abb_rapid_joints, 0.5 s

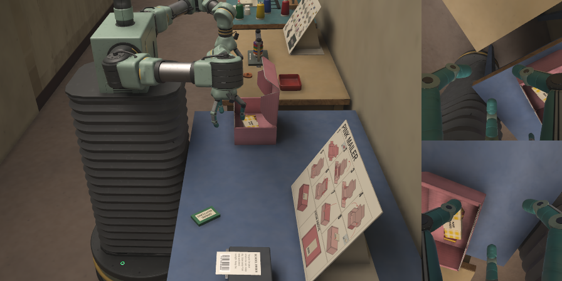R joints 98 23 -105 127 -124 93 85, 379 -60 126, 9 0 -100, -99 15 -8, 101, tips 0 -58 147, 51 29 147, -51 29 147. L joints 93 64 -89 131 -124 112 31, 367 289 170, 0 0 -100, 100 0 0, 69, tips 0 43 144, 37 -21 144, -37 -21 144. Torso joints 345. Base. Camera 433 -1546 980, -7 84 -54, 100 6 -4
T_ROB_R: MoveAbsJ [97.7,22.7,-104.6,126.7,-124.0,92.7,85.1], vmax, fine, tool0;
T_ROB_R: g_MoveTo 101.1;
T_ROB_R: Set_thumb [0.0,-58.5,146.8];
T_ROB_R: Set_index [50.8,29.4,146.7];
T_ROB_R: Set_middle [-50.7,29.3,146.6];
T_ROB_L: MoveAbsJ [92.6,64.1,-89.0,131.1,-123.8,112.0,30.7], vmax, fine, tool0;
T_ROB_L: g_MoveTo 68.7;
T_ROB_L: Set_thumb [0.0,42.5,144.4];
T_ROB_L: Set_index [36.6,-21.0,144.1];
T_ROB_L: Set_middle [-36.8,-21.0,144.3];
Set_torso [344.8];
Set_base [0.0,0.0,0.0];

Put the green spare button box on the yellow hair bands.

T_ROB_R: MoveAbsJ [100.6,48.3,-109.6,137.5,-124.8,92.3,84.1], vmax, fine, tool0;
T_ROB_R: g_MoveTo 101.3;
T_ROB_R: Set_thumb [0.0,-58.7,146.8];
T_ROB_R: Set_index [51.1,29.5,146.6];
T_ROB_R: Set_middle [-51.1,29.3,146.5];
T_ROB_L: MoveAbsJ [92.7,64.2,-89.0,131.1,-123.7,112.1,30.5], vmax, fine, tool0;
T_ROB_L: g_MoveTo 68.5;
T_ROB_L: Set_thumb [0.0,41.9,143.8];
T_ROB_L: Set_index [37.1,-21.4,144.7];
T_ROB_L: Set_middle [-36.9,-21.6,144.2];
Set_base [0.1,0.0,0.0];
